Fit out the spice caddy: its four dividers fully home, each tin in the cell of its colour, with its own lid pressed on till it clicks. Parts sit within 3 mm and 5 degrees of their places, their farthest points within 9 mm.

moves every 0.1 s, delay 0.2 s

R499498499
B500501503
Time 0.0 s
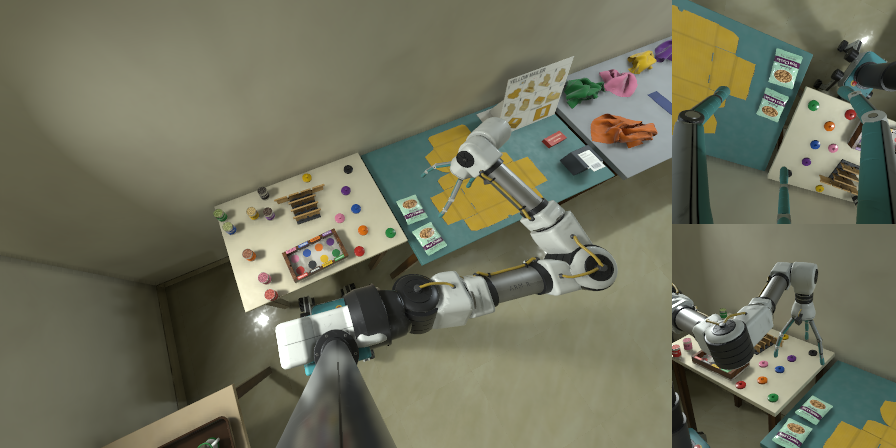C569 R596702362500600500403500474175t500404700i583548700m417548700e636643280

B499503511
B498507522
B496511534
B495514544
R496498498 B494517554
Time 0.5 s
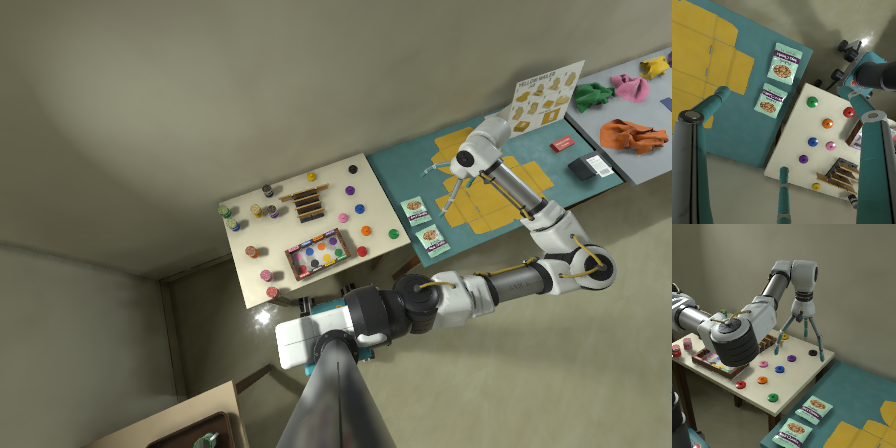C569 R595703362500600500403500475175t500404700i583548700m417548700e635643279

B494520563
B493522570
B492523576
B491524580
B491525583
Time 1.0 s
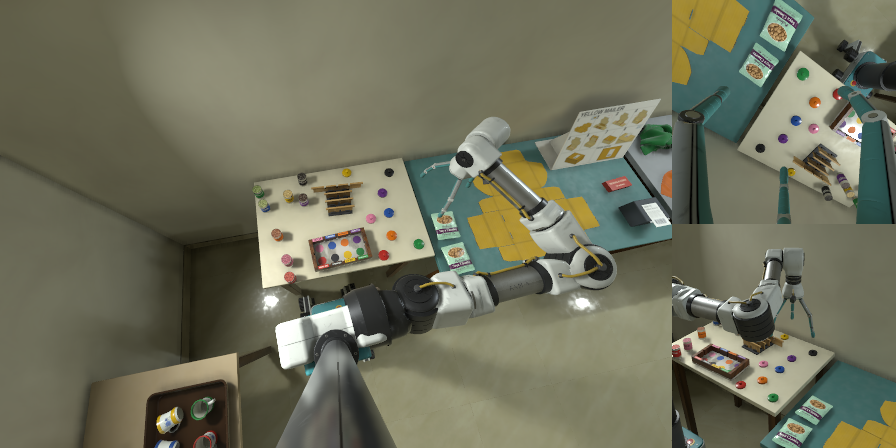C569 R595702362500600500403500475175t500404700i583548700m417548700e637643277

B491525584
B491525583
B491525581
B491524577
B492522571
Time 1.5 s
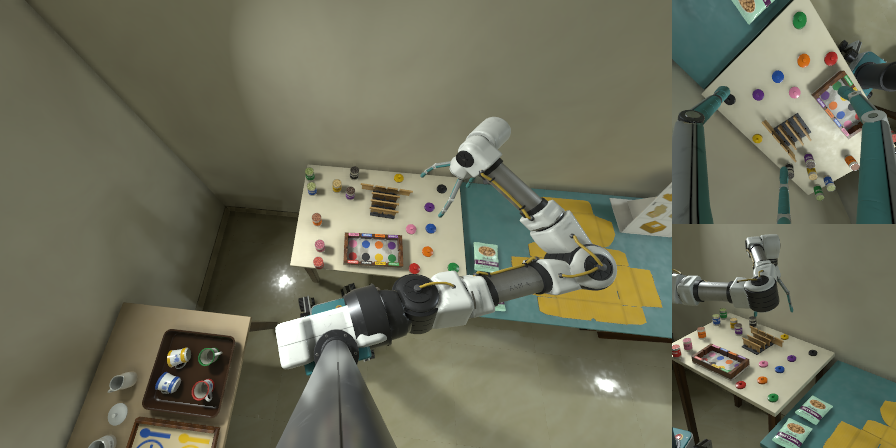C569 R596702362500600499403500475175t500404700i583548700m417548700e638643277

B493519564
B494517556
B495514546
B497511535
B498507524
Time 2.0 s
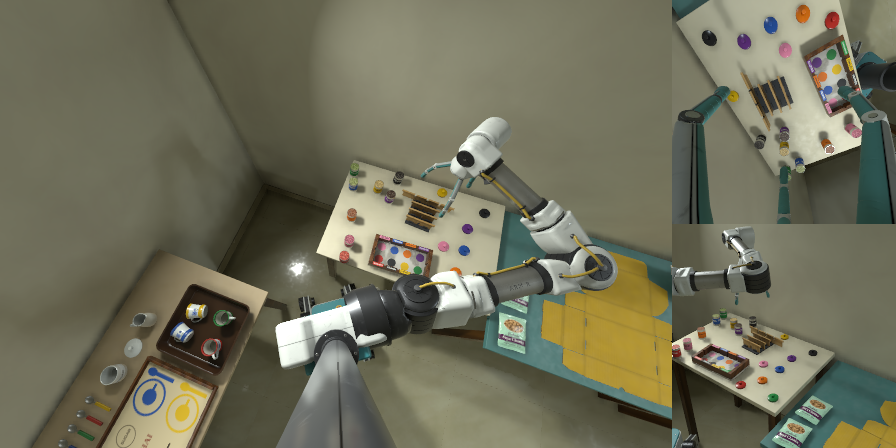C569 R597702362500600500403500475175t500404700i583548700m417548700e638643278

B499504513
hold
hold
hold
hold
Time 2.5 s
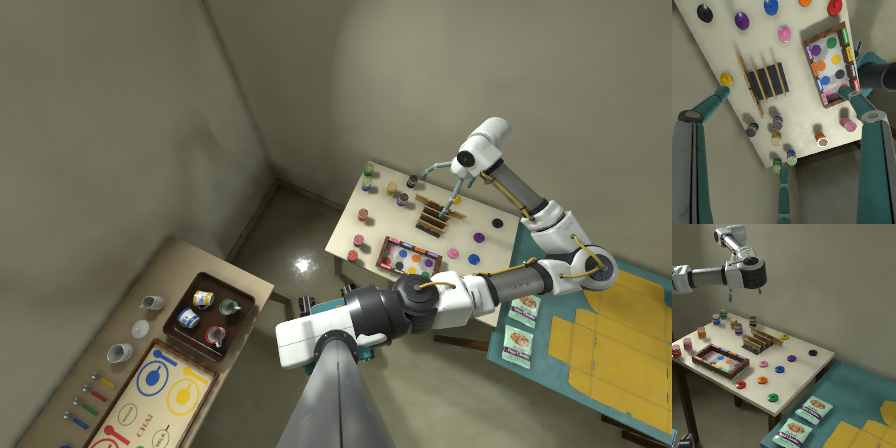C569 R597702362500600500403500475175t500404700i583548700m417548700e637643280

hold
hold
R499499499
R499499501502501500500
R499500504503503500500
R498501507505505501500
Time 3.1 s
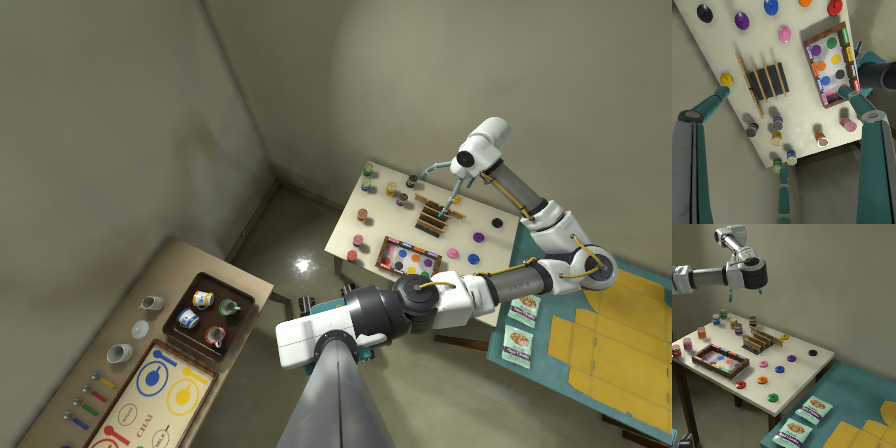C569 R596703362500600500403500475175t500404700i583548700m417548700e636643280

R497502511507506502500
R497502514509507502500
R497502517511509502500
R497502520513510503500
R496501523514511504500
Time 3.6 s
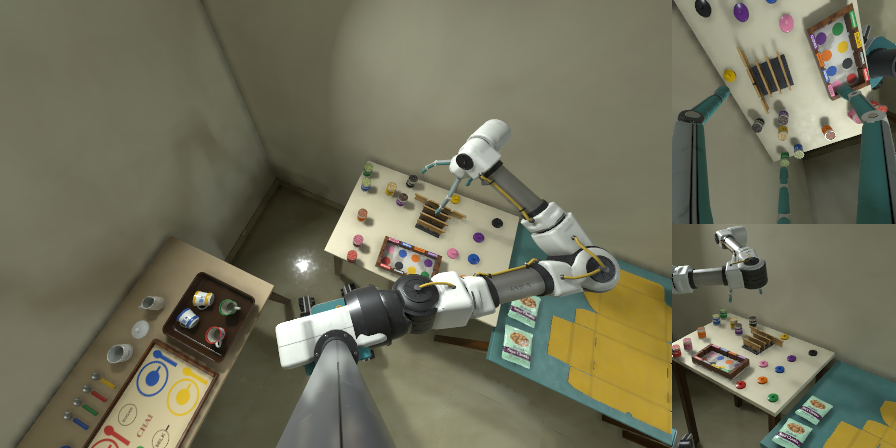C569 R596704366499600507402500481175t500404700i583548700m417548700e636642279

R495500525516511506500
R494497527517512507500
R493495528519512508500
R492492528520512510500
R489490527521511511500
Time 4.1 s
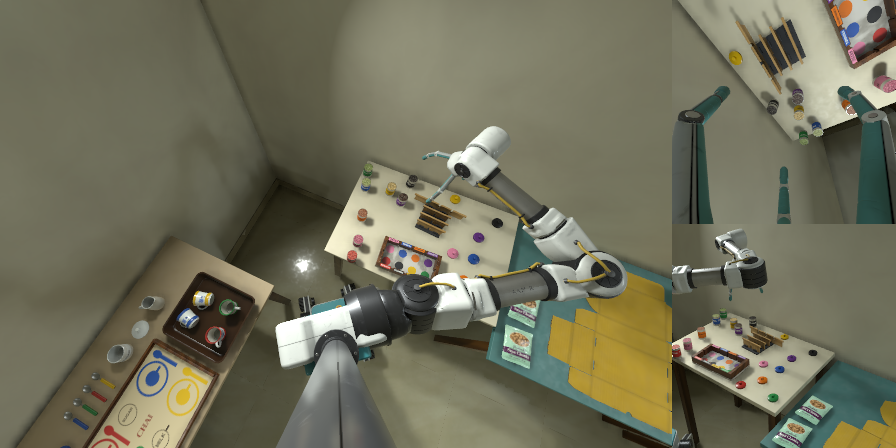C569 R594704377496597525400497495175t500404700i583548700m417548700e637640275

R487486526522509513500
R483483524522508515500
R480480520522507518500
R481480515520508521500
R489485507517510523500e499490473
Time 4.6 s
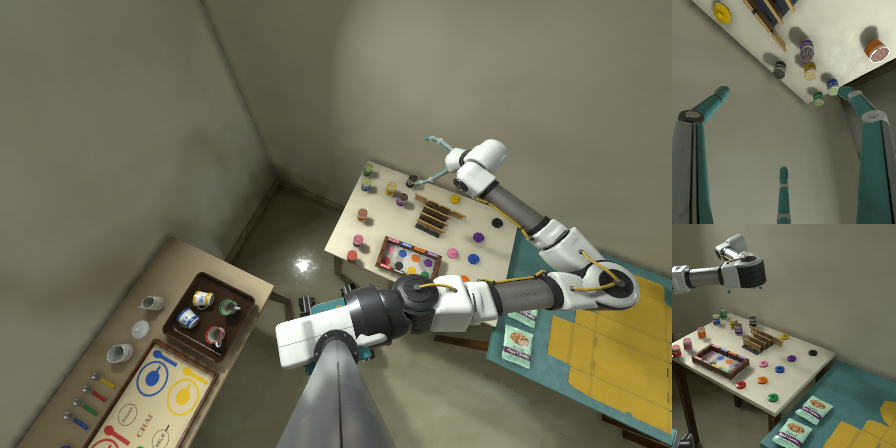C569 R589699392487582555403479508175t500404700i583548700m417548700e637638268

R497492499512513525500e498484471
R502497491508513526500e496479471
R500498485505511527500e494477474
R497497480502509528500e493476475
R491496475499506529500e492475477
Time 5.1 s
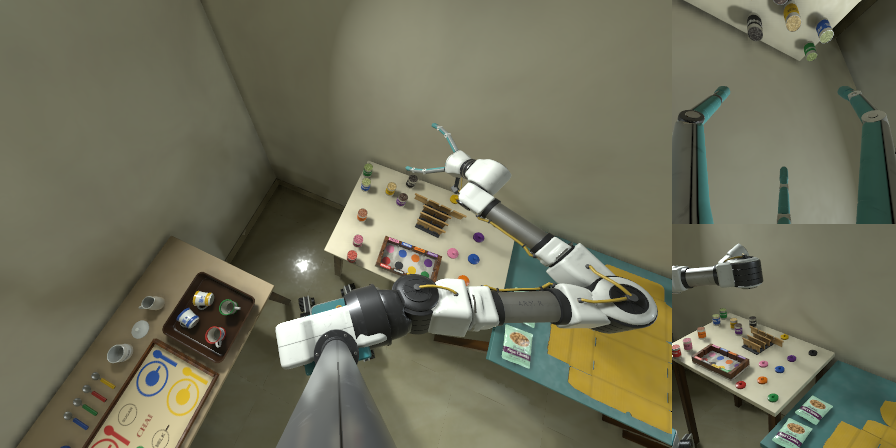C569 R585693397474561575417446515175t500404700i583548700m417548700e637633258

R486497468496503530500e491473479
R479500460492499530500e490473480
R470497456491493528500e490475485
R457489462495482520500e495486496
R447479472502472510500e502502508
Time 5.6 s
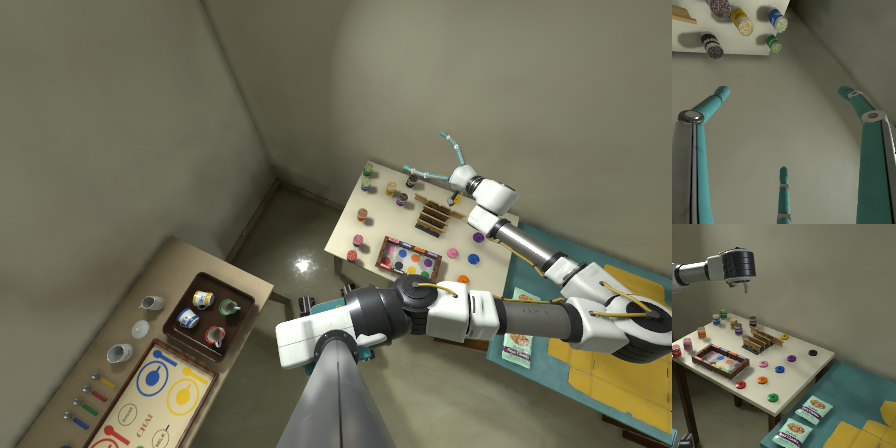C569 R581691386459548577447418523175t500404700i583548700m417548700e634624247

R444478479508465500500e507515518
R447486477510462494500e510523522
R455497471509462490500e510527523
R465507468507463487500e509526525
R477516468505465484500e508527526
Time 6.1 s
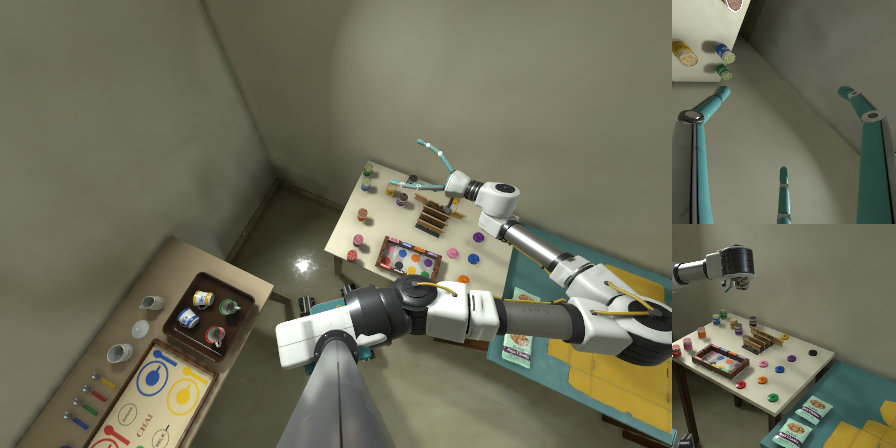C569 R559684372428541556454412505175t500404700i583548700m417548700e634624249

R488523472504468481500e507526526
R500527477503471478500e506527526
R510531483502475475500e504526528
R520533489500479473500e503522527
R529534495499483472500e501519528
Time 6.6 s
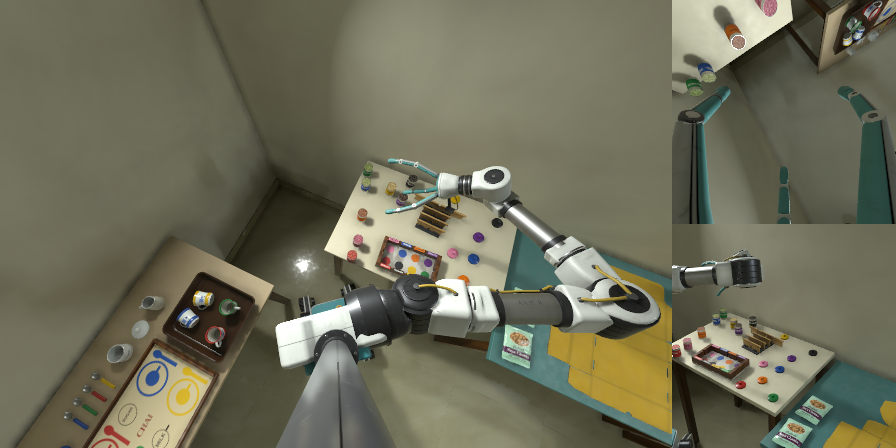C569 R549692357420555521441425471175t500404700i583548700m417548700e637634258

R536531501499486472500e500517527
R541528506499490472500e499515526
R543523510499493473500e499513523
R544518512498496474500e498510523
R544513513498498475500e498510521
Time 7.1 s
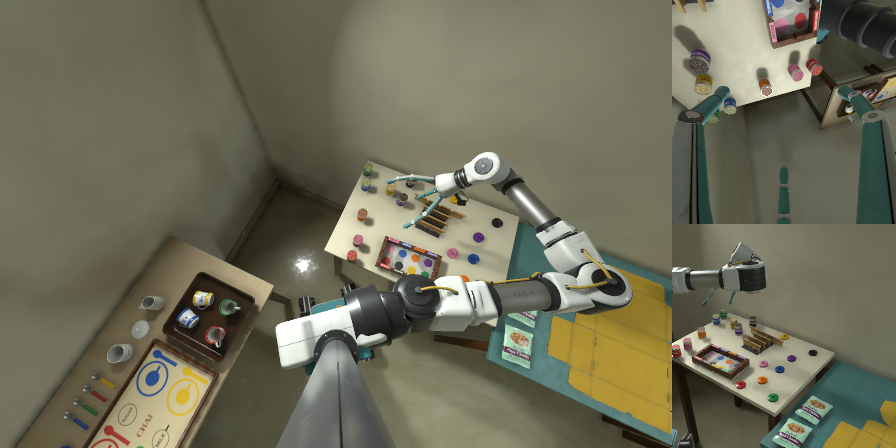C569 R563708354444583503426451455175t500404700i583548700m417548700e638643269

R543508514498500477500e498509519
R541504514499502478500e498507516
R537501513499503481500e497504516
R534499512500504483500e498504513
R529498511500503485500
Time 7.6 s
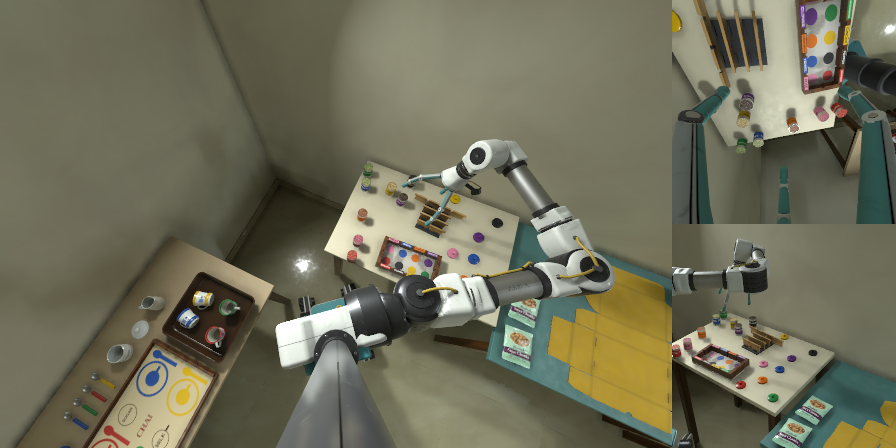C569 R582715359472596500415475453175t500404700i583548700m417548700e637647278

R524496509500503487500
R519496506500503490500
R514496504500503492500
R509497502
R504498500500501497500
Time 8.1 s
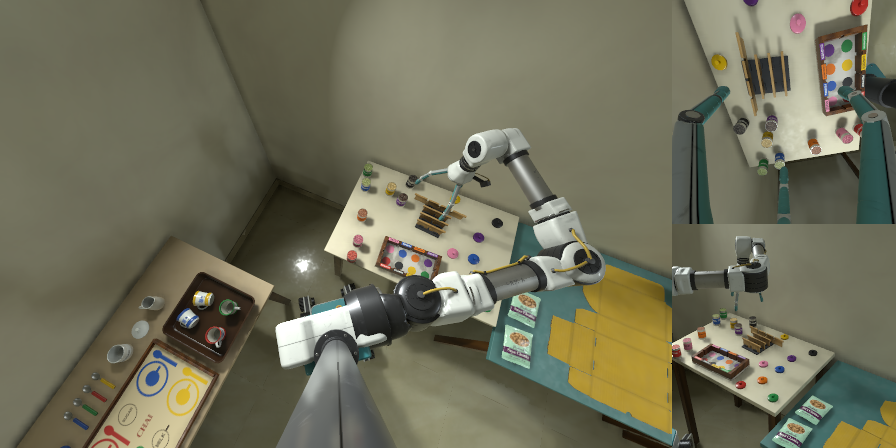C569 R598715365495600500410496457175t500404700i583548700m417548700e636648283

hold
hold
hold
hold
hold
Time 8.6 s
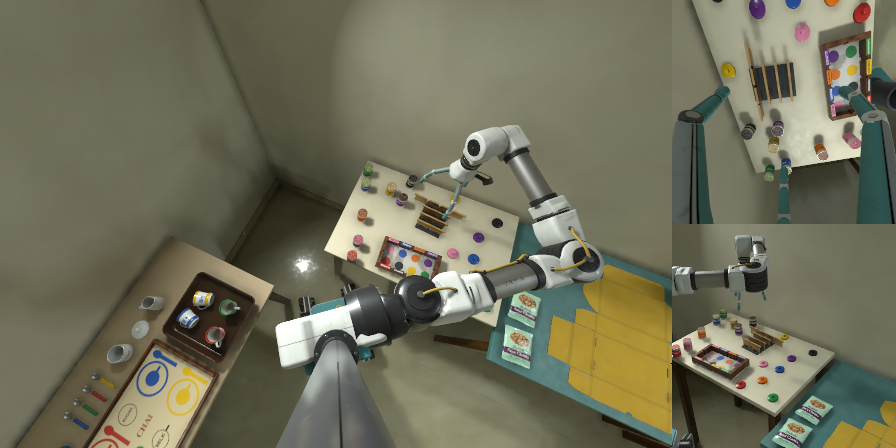C569 R601715366500600500409500459175t500404700i583548700m417548700e635648284

R498498498
R498497498
hold
R498497498
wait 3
R502506501500497500500t500503500i497498500m503498500
R505513504500493500500t500509500i492496500m508496500
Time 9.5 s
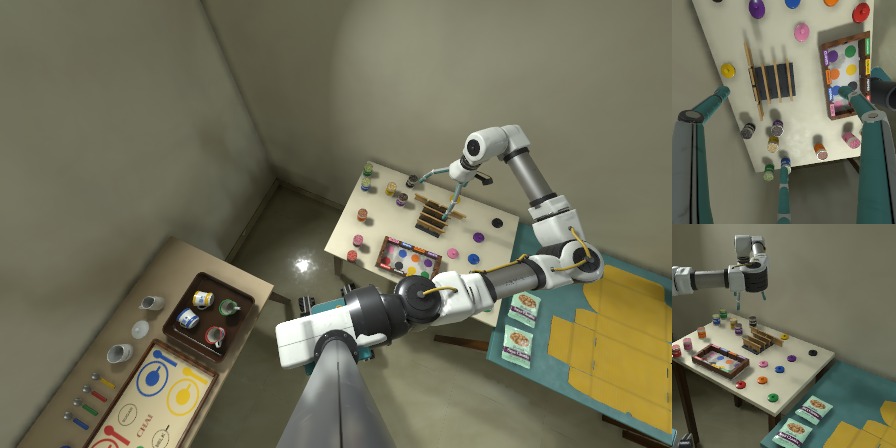C569 R600714366500600500409500459175t500404700i583548700m417548700e635648284

R508520507500491500500t500512500i490494500m510494500
R509521509500490500500t500511500i490494500m510494500
R509522509500490500500t500511500i491494500m510494500
R508521508501490500500t500511500i491495500m509495500
R508521508501490500500t500511500i490495500m510495500
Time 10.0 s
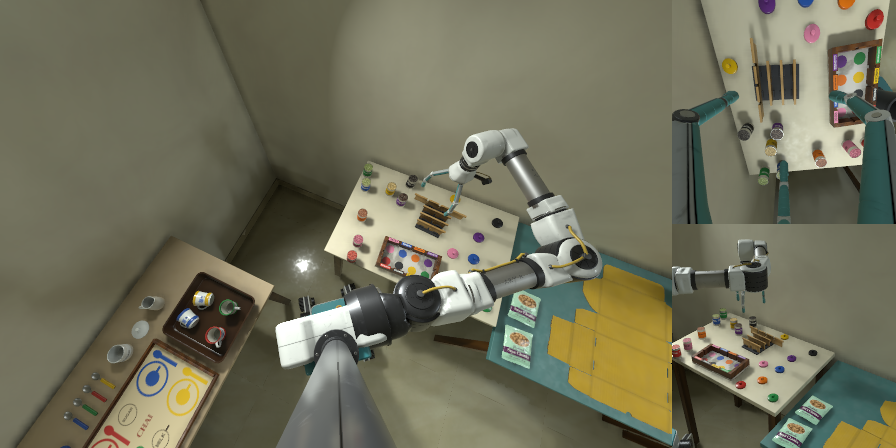C569 R603721368500600499413499450149t500419700i570540700m430540700e635649285

R509521507501490500500t500511500i490495500m510495500
R509521508500489499500t500511500i490494500m510494500
R508521508500489499500t500511500i490494500m509494500
R508522508500490500500t500511500i490494500m510494500
R508522508501490500500t500511500i490494500m510494500
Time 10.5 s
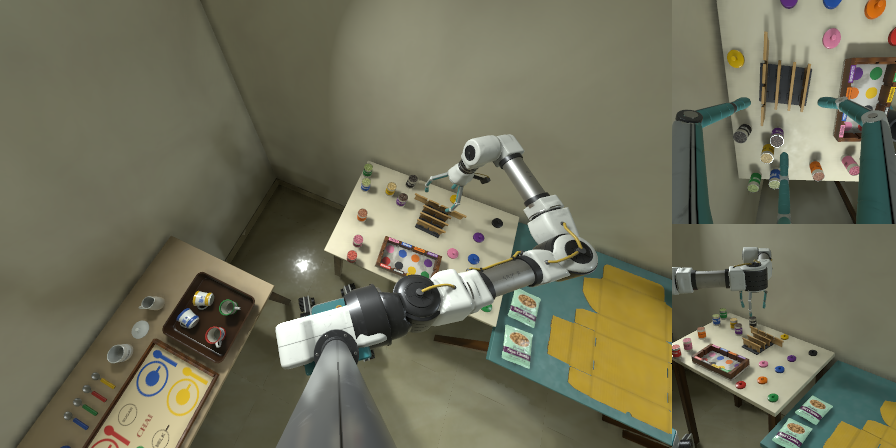C569 R607729372500600500421500439115t500436700i555532700m445532700e634650287

R508521508501490500500t500511500i490494500m510494500
R508521508501490500500t500512500i490494500m510494500
R508521508500490500500t500512500i490494500m510494500
R508521508500491500500t500512500i489494500m511494500
R508522507500491500500t500512500i489494500m511494500
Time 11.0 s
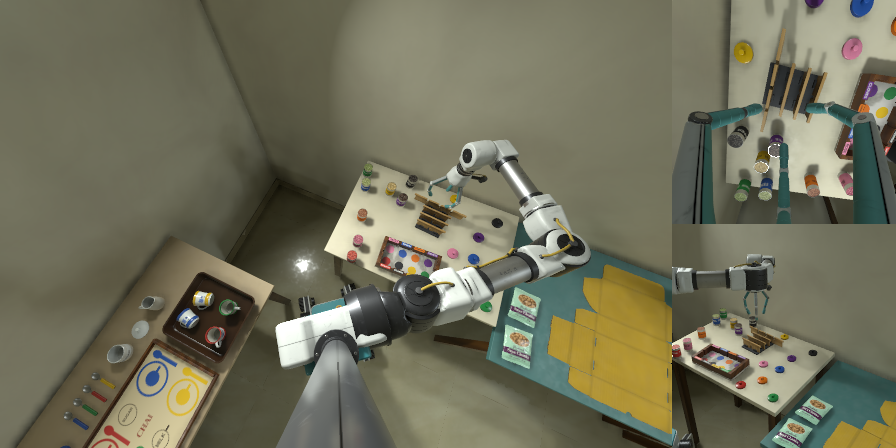C569 R611740376500600500432500427073t500458700i537522700m463521700e633651291

R507522507501491500500t500513500i489494500m511494500
R507522506501491499500t500502499i498499499m502499499
R507522506501492499500t500514496i483490495m518490495
R506523505501492500500t500503500i498498500m502498500
R505523505500493500500t500502501i498499501m502499501
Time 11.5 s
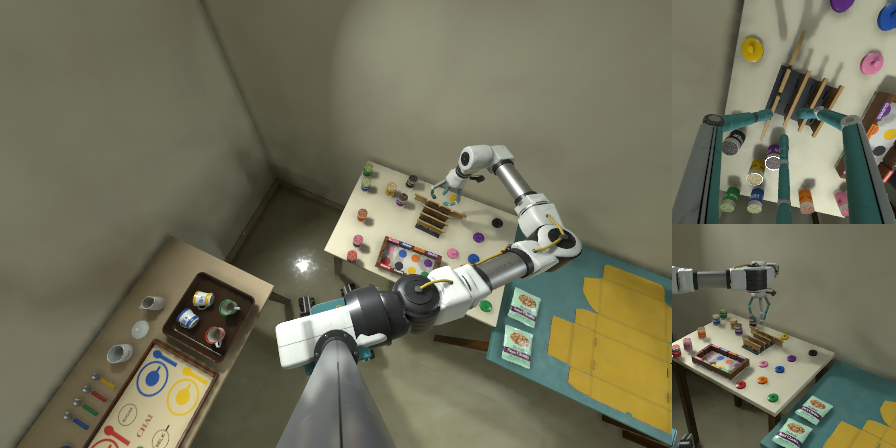C569 R614749379500600500441499419041t500474700i524514700m476514700e632654294

R505523505500493500500t500510497i487493496m513492496
R504523504500494500500t500526490i467481485m534481485
R503523503t500496502i504502502m495503502
R502522501501497500500i514509506
R500515500
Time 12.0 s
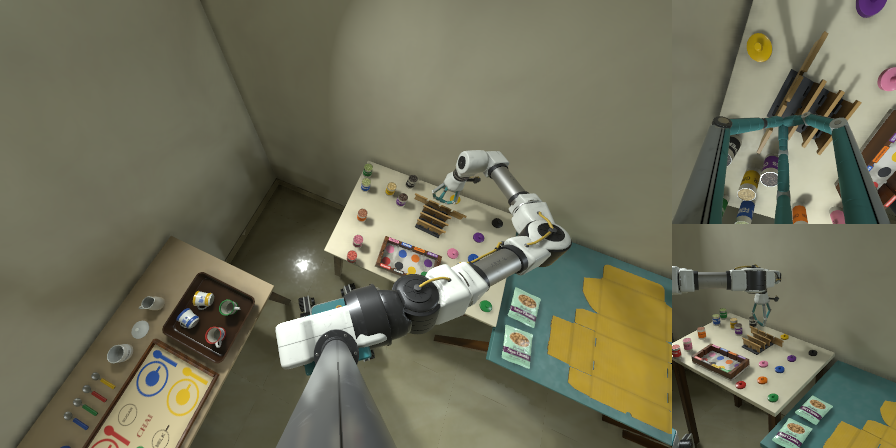C569 R617760382500600499451499413000t500493694i504501694m496501694e630657298

hold
hold
hold
hold
hold
R499504498500500499500t500504500i497499500m503499500
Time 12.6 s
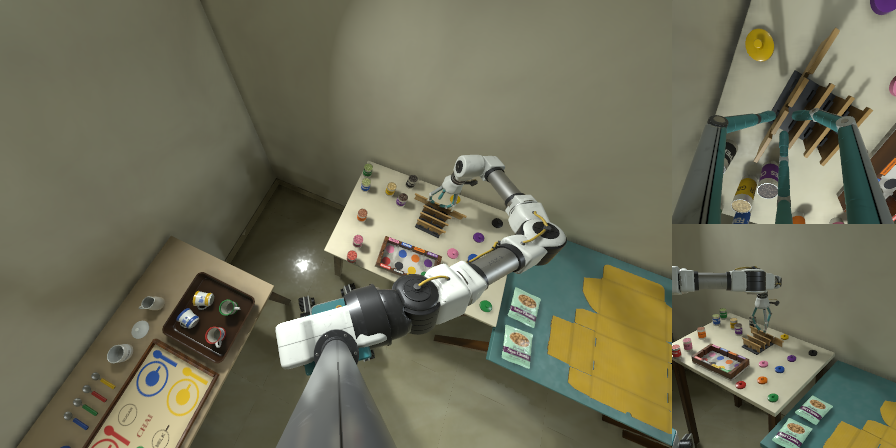C569 R617766383500600500453500412030t500479700i518510700m481511700e629659300

R498510498t500506500i495498500m505497500
R498515498t500506500i495497500
R499514499t500506500i496497500m505497500
R499510498t500506500i496497500m505497500
R499506498t500506500i495497500m505497500
Rt500501500i495497500m500499500
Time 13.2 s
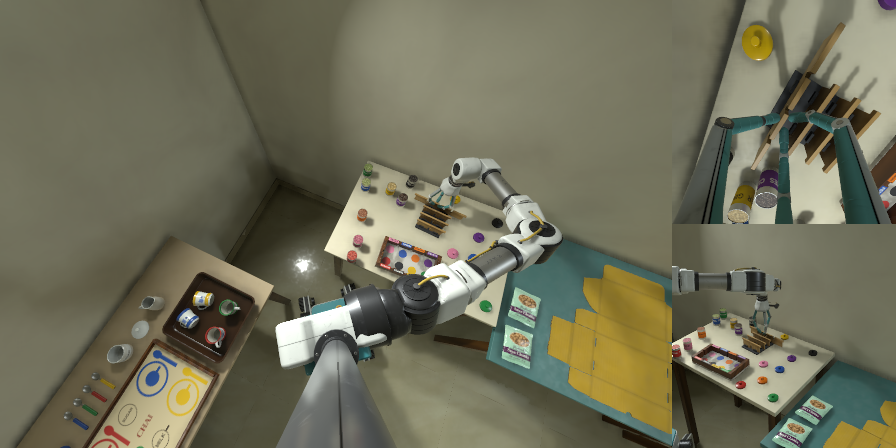C569 R617770383500600500453500412016t500486700i513507700m487508700e629660301

R499501499t500505498i497497498m503497498
Rt500509496i494494496m508494496
R499499499t500513495i490492495m513491495
R499497498t500513495i490491495m511491495
R499494498t500512496i492491496m506491497
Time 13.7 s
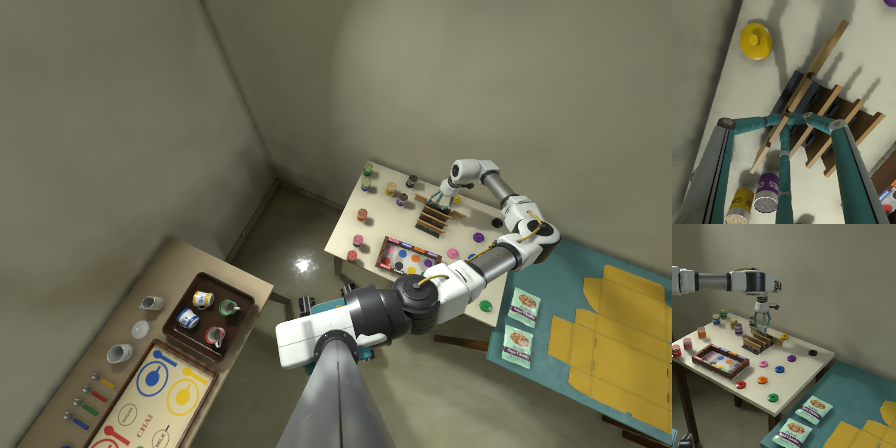C569 R617772383500600500453500412006t500490699i507506698m493506698e628661301

R499482498i493491496m505491497
R497469497i494490496m505490497
R493453491
R488446481499500499500
R478456466499499499500
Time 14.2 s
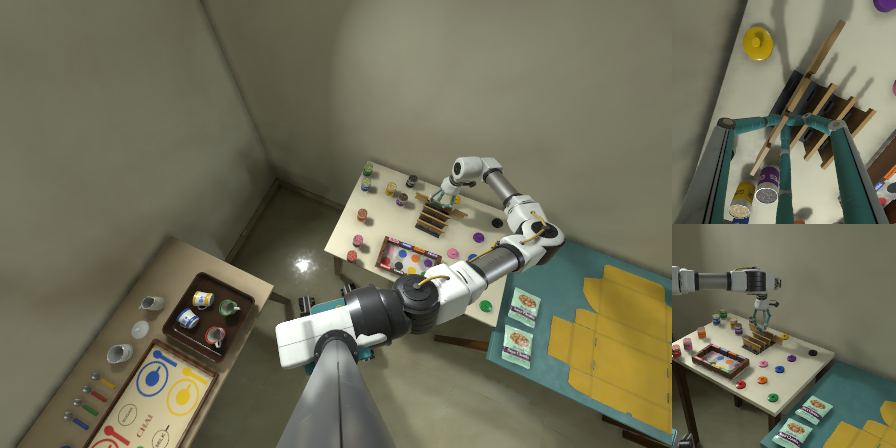C569 R617766382500600500453500412004t500489699i506505698m495505698e629660300

R469473453499498498500i495490497m503490497
R463490444500497498500
R461498442500497498500e510487469
R460502440500497499500e508490471
R460504440499497499500e506493475
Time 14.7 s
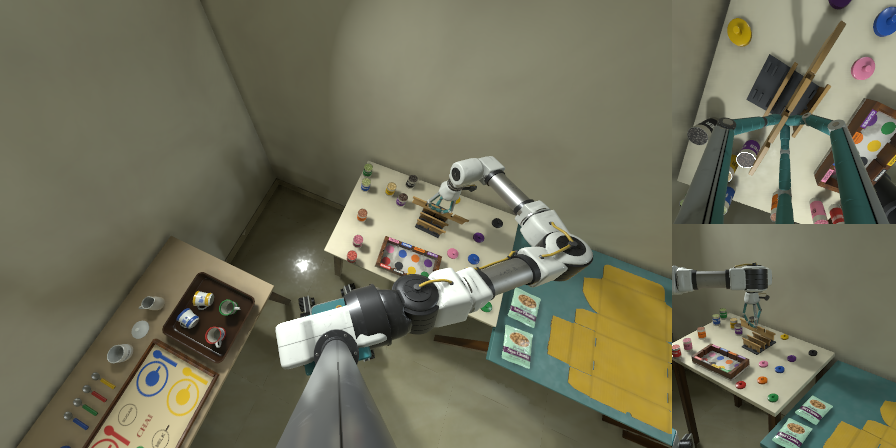C569 R607753366503600501455502411004t500489700i506505698m495505698e634651288

R459504440499497499500t500513495i496490497m502490498
R460504440499497498500i491493496m509493496
R460504440
R460504440500497498500
R460505440
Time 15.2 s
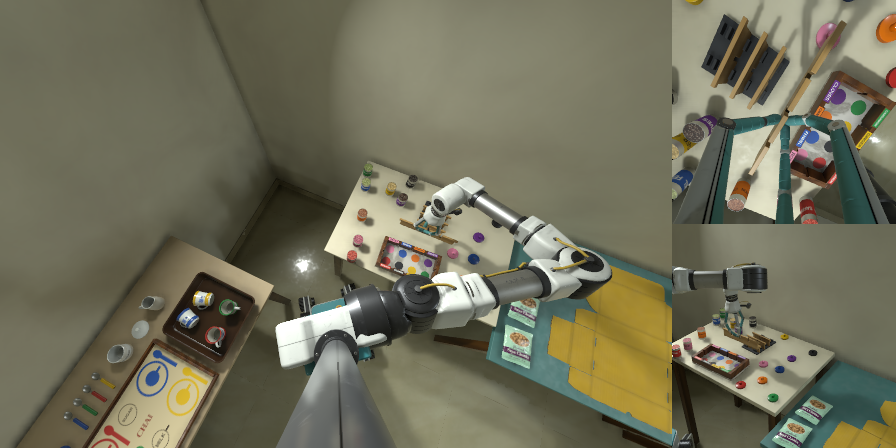C569 R592755344505600501458503409004t500489699i506505698m495505698e637647278

R461506443500497499500
R468510452499498499500
R476513465499498499500t500511496i491491495m508491495
R486511479
hold
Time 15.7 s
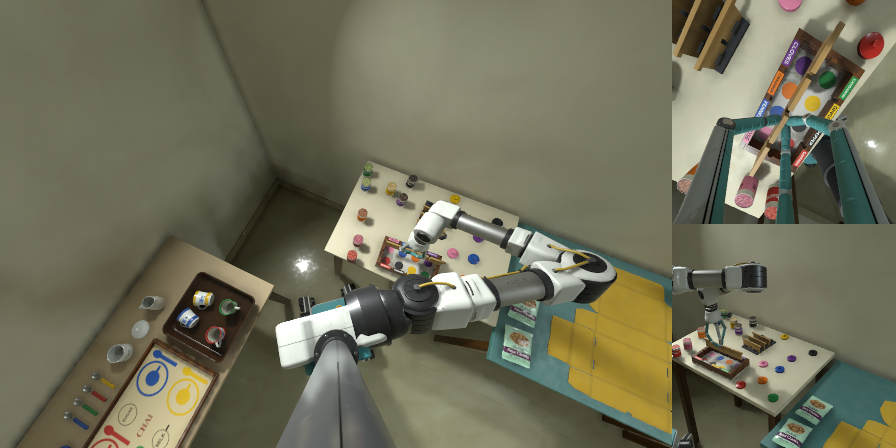C569 R577758321508600501462504408004t500490699i505506698m496506698e637646276

hold
hold
hold
hold
hold
R499499500t500512496i492491496m507491496
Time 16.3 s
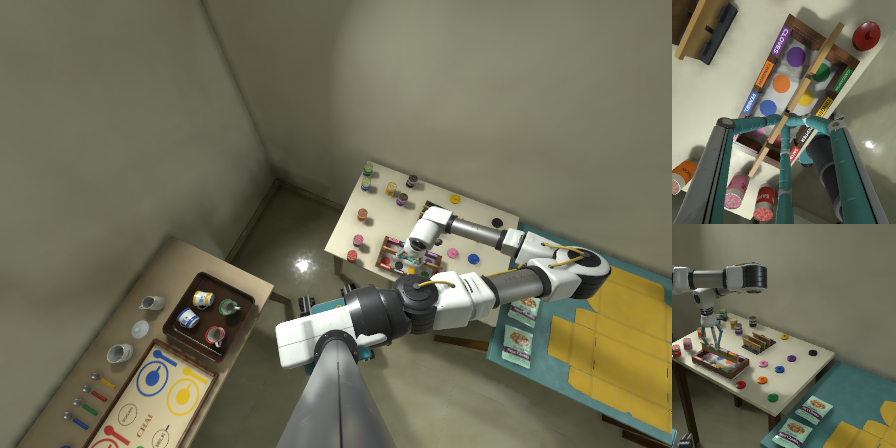C569 R574761316508600501463504407004t500489699i505505698m496505697e637647278

hold
R499500500
hold
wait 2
R499501498502500499500
R499502497504500499500
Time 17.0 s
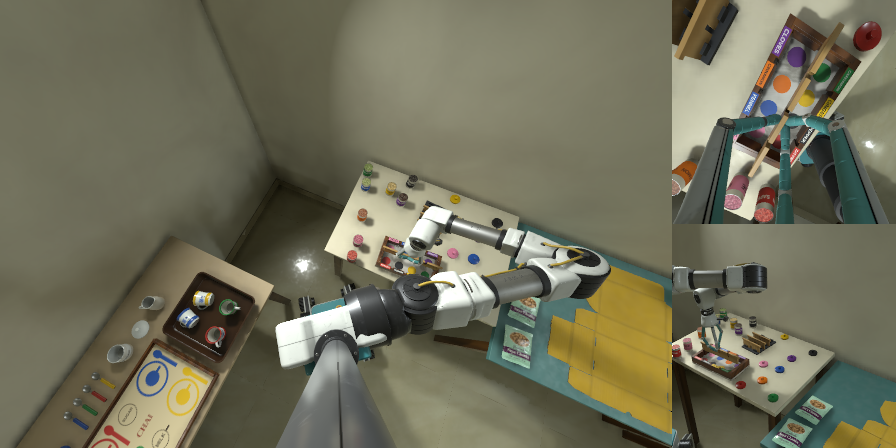C569 R574761316508600501463504407004t500489699i505505698m496505697e637647278

R499502496
hold
R499499498501500500500
hold
hold
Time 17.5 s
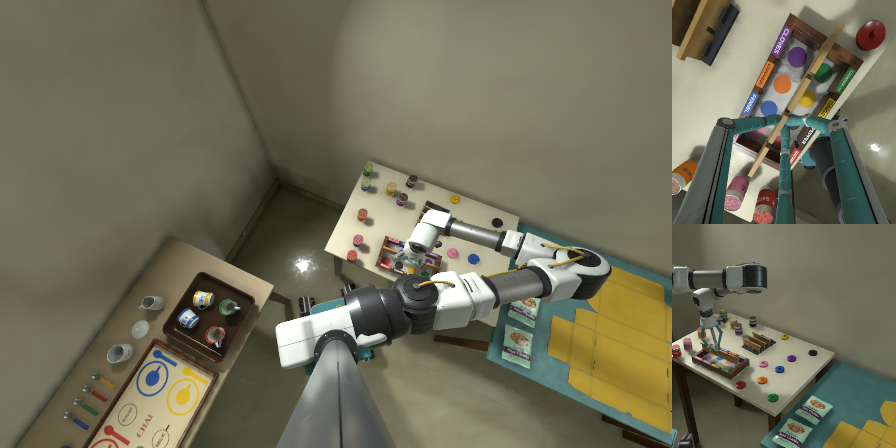C569 R574762316509600504463507407004t500489699i505505698m496505697e637647278

hold
R499500499
R499502499500499500500m506490497
R499503499
R498504499i491493496m508493496
R498505499
R498506499
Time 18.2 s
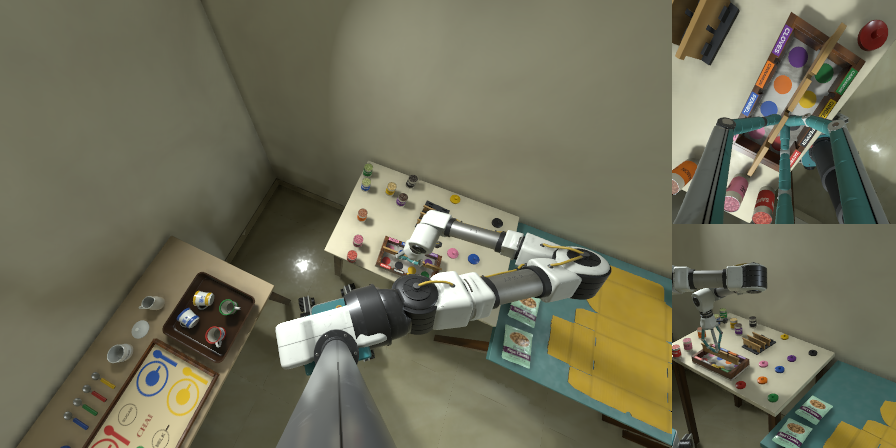C569 R574763316509600504464507407004t500489699i505505698m495505698e637647278

R499506499
R499506499
R499505499
hold
hold
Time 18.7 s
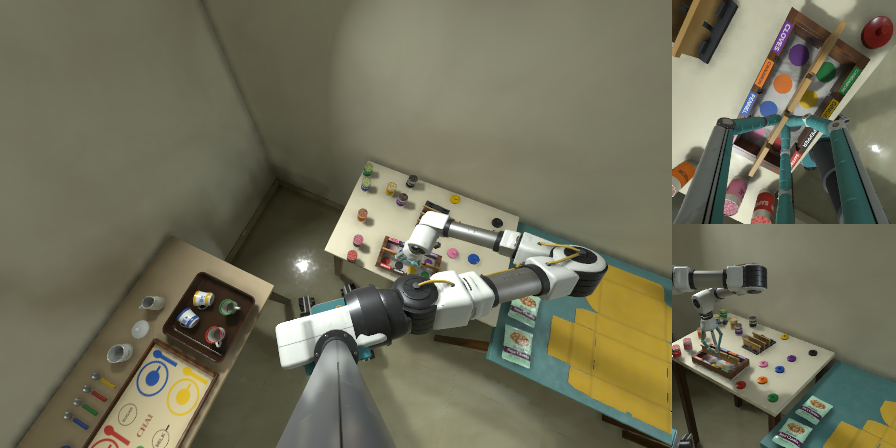C569 R574765316509600505464507407004t500490699i505506698m496505697e637648280

R500502499
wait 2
R500500499t500506498i496496498m504496498
R500499499t500499500i500499500m500499500
R500494499i501500500m499500500
R500490499t500499500i501501500m499501500
R503484500498500504500t500499500i502501500m498501500
R506481502496500509500t500497500i502501500m498501500e504482466
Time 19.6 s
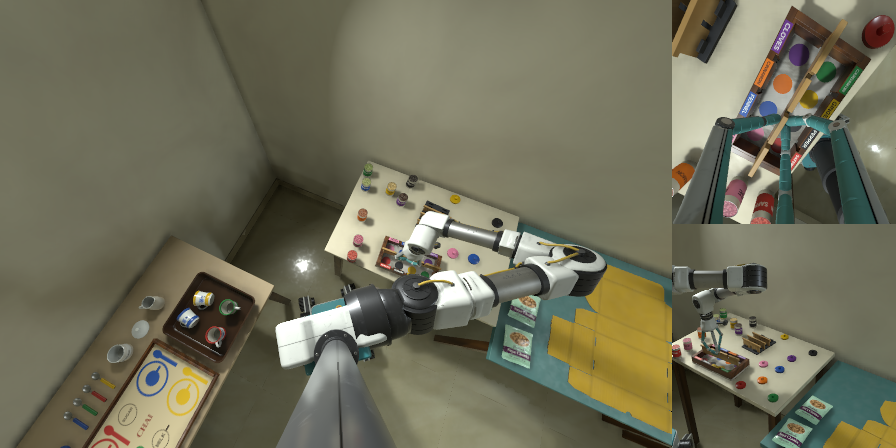C569 R574765316509600504464507407007t500488699i506506698m495506698e637648280

R513483505496500509500t500492500i509504501m491503501e503483464
R516489507t500487500i514506501m486506501
R514497506t500485500i517507501m483507501
R509504505
R505509502t500496500
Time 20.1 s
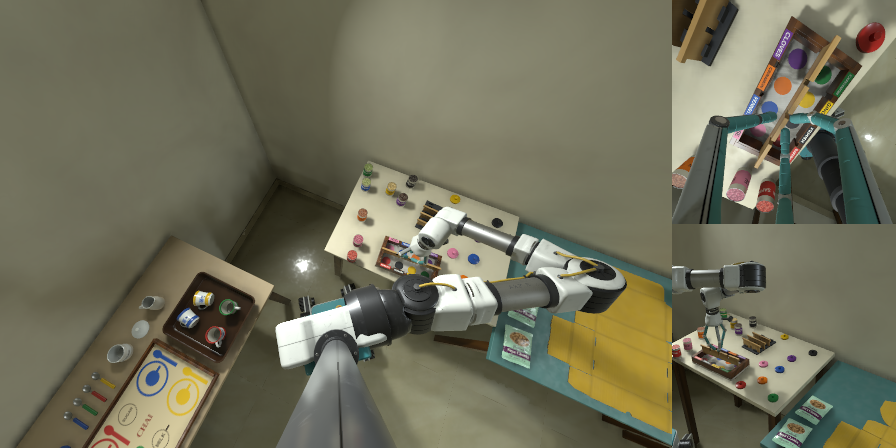C569 R577759317500600500463501407027t500478699i515511699m485511699e638643270

R501512500
R500515499
R499519500i502501501m499500500
R499520500
R499519500m498500501
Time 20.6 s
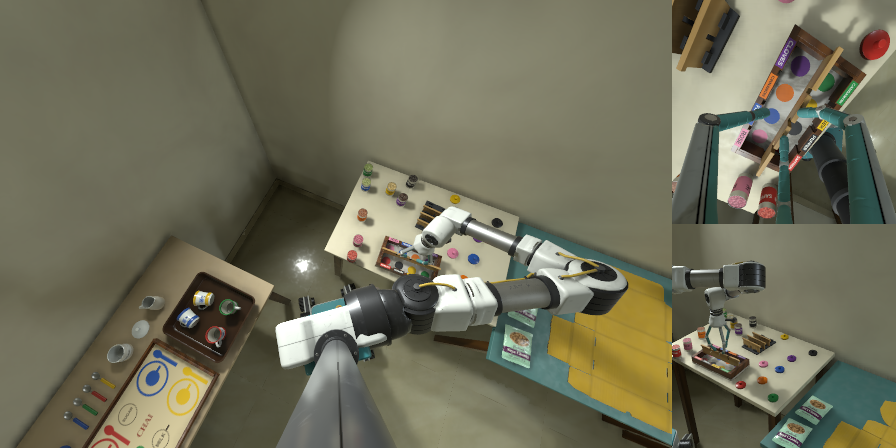C569 R580763318500600500464500407048t500469699i527515699m475515698e638643270

R499514499i501501501m497500502
Rm496500502
hold
Rm496501502
R500504500i502502502
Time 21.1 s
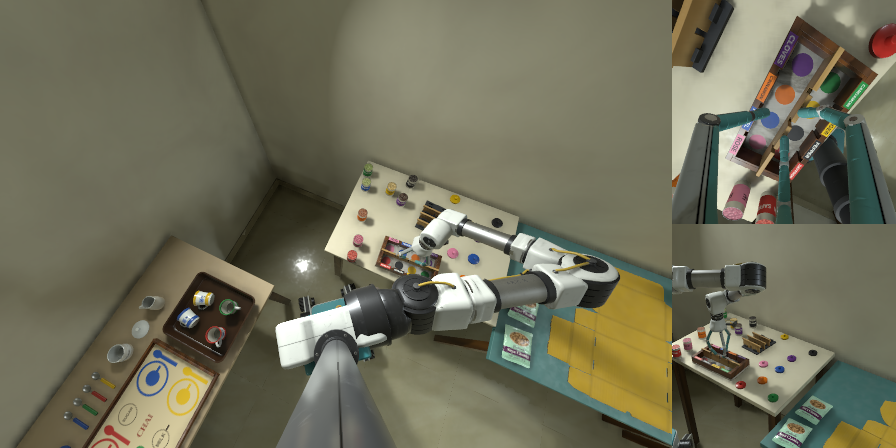C569 R580768318500600500464500407048t500469699i527515699m475515699e638645274

Rm495501502
R500502500t500505500i497499501m502498501
R499499500i492496501m503498501
R499494500t500505500i496498500m504497500
R499488500t500505500i495497500m505497500
R503483506500501500500t500505500i497498500m505497500
R511482517t500510497i487492496m513493496
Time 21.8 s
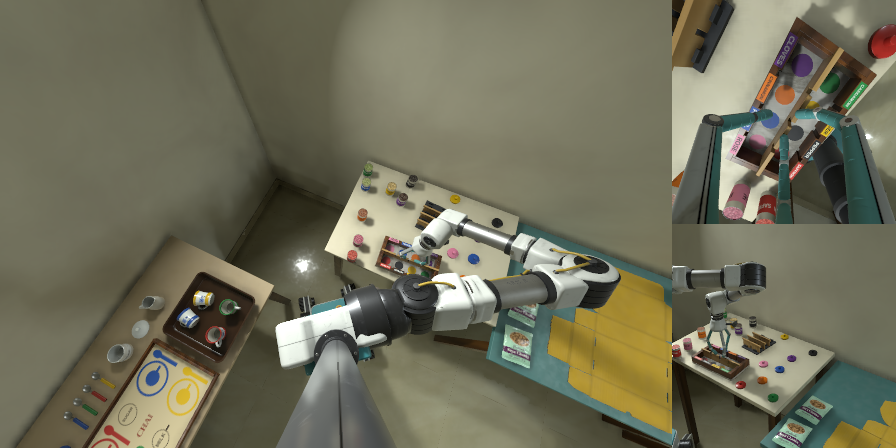C569 R580768318500600500463500407041t500473699i523513700m476514700e638644273

R521486531500502500500t500501500i499499500m501499500
R529492542500503500500m498501501
R533496549500503500500
R535499551500503500500
R535500552501503499500
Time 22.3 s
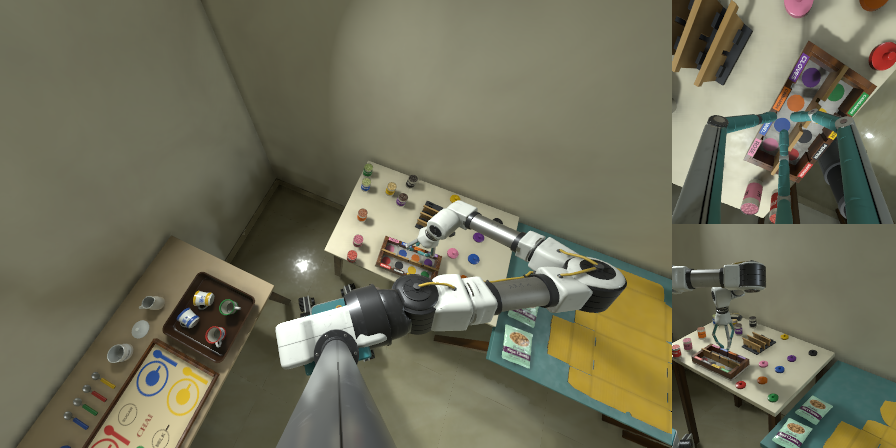C569 R586762327500600500462500408027t500480699i517510699m483510699e638643271

R536500552501504499500
R535500552501504499500
R535501552
R535502551501503500500
R535504551501503500500
